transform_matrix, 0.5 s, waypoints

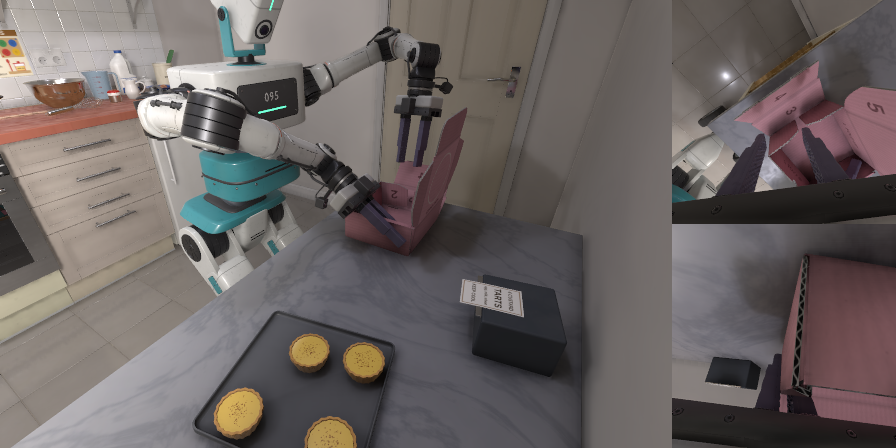R 553 -34 839, 83 5 -56, -6 100 0, 8. L 449 206 933, 3 -20 -98, 92 -37 11, 56. Base. Camera 811 -627 1242, -52 70 -50, 81 59 -1
right matrix: -0.561 -0.061 0.826 0.553 -0.035 0.998 0.050 -0.034 -0.827 0.000 -0.562 0.839; gripper: 0.008
left matrix: 0.385 0.922 0.033 0.449 0.906 -0.371 -0.204 0.206 -0.176 0.109 -0.978 0.933; gripper: 0.056
base: 0.000 0.000 0.000

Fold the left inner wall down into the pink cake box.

right matrix: -0.567 -0.062 0.821 0.553 -0.034 0.998 0.052 -0.033 -0.823 0.002 -0.568 0.833; gripper: 0.000
left matrix: 0.933 0.358 0.024 0.448 0.354 -0.907 -0.229 0.266 -0.060 0.223 -0.973 0.948
